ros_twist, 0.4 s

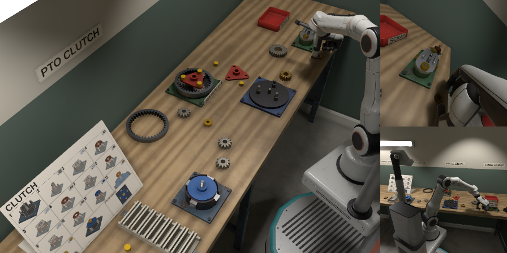R 582 -365 26, 1 -3 -100, 17 -99 3, 27, tips 23 33 155, 23 100 157, 9 61 105, -14 57 94, -30 56 84. Base. Camera -320 1146 1275, 54 -42 -73, -62 -79 0

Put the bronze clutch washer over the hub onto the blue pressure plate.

twist: {linear: {x: 0.005, y: -0.014, z: -0.063}, angular: {x: 0.00, y: 0.00, z: 0.00}}
gripper: {position: 0.024}
thumb: {thumb_x: 0.000, thumb_y: 0.000, thumb_z: 0.000}
index: {index_x: 0.000, index_y: 0.000, index_z: 0.000}
middle: {middle_x: 0.000, middle_y: 0.000, middle_z: 0.000}
ring: {ring_x: 0.000, ring_y: 0.000, ring_z: 0.000}
little: {little_x: 0.000, little_y: 0.000, little_z: 0.000}
cmd_vel: {linear: {x: 0.000, y: 0.000}, angular: {z: 0.000}}
